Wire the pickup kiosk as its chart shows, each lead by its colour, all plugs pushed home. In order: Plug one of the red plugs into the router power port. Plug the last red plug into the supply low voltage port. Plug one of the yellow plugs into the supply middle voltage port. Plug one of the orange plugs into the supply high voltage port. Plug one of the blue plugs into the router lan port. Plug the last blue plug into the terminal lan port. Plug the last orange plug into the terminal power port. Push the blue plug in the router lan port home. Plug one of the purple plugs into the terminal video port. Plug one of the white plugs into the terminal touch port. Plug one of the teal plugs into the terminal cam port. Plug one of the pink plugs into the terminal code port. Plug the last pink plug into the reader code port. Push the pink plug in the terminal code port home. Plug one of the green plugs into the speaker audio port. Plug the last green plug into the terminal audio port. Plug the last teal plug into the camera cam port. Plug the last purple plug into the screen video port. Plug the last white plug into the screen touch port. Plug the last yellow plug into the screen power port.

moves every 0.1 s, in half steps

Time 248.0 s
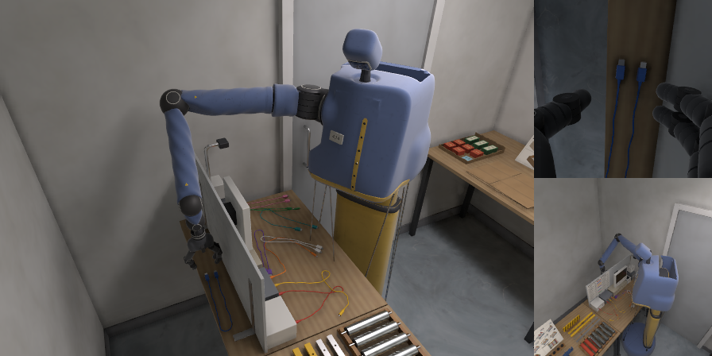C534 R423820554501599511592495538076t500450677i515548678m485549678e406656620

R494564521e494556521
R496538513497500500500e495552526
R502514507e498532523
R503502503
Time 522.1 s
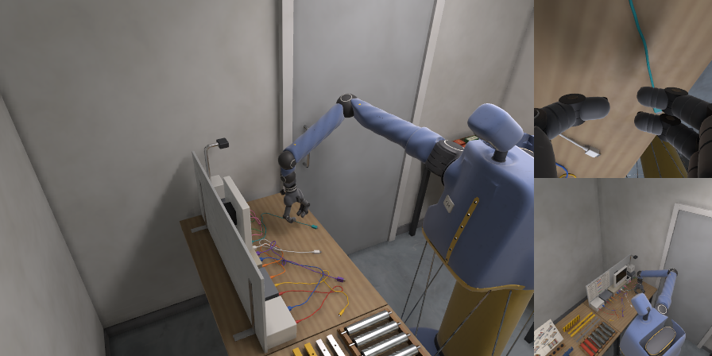C534 R532831641519598493575490565027t500475658i515524660m485524660e600699700

R568500506496448499500
R568498508496454499500
R568498508499460499500
R553498505499472499500e522498515
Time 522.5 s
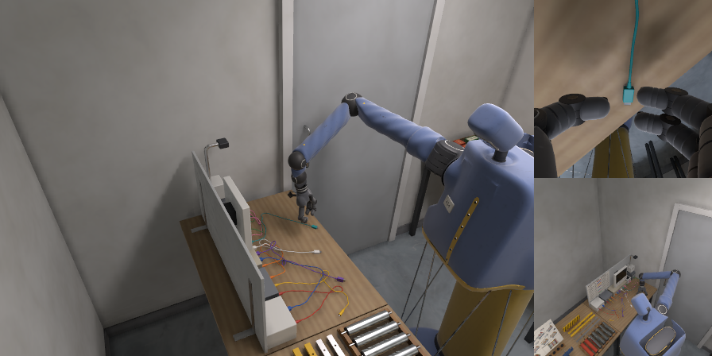C534 R548832643520598499544492590027t500475658i515524660m485524660e608701706

R534496501499484499500e512498505
R517496499499492499500
hold
R501496499501500499500
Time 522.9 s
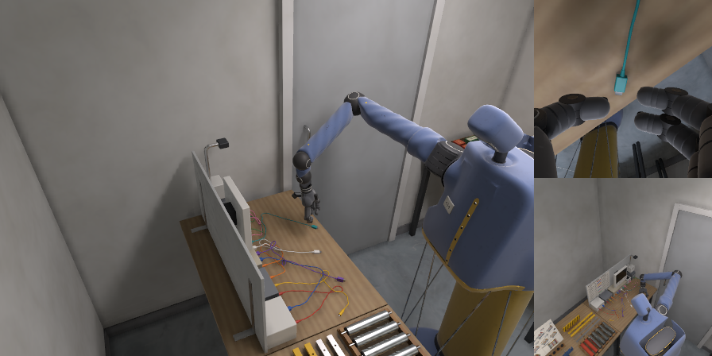C534 R553832643521598499536493593027t500475658i515524660m485524660e610700707

hold
hold
R503508500
R504520501
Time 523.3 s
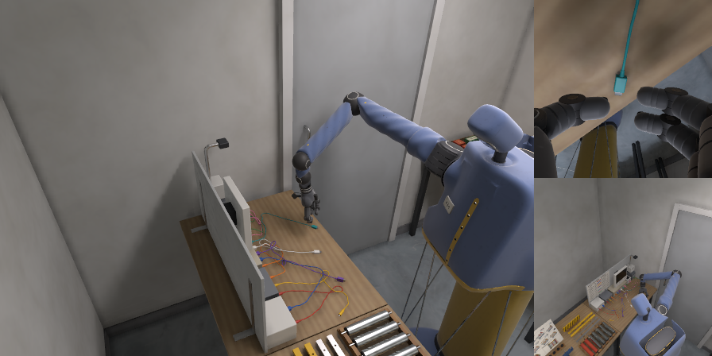C534 R553832643521598500536492593027t500475658i515524660m485524660e609700706

R504540501
R503554503
R503558503e491540498
R501550501500502503500
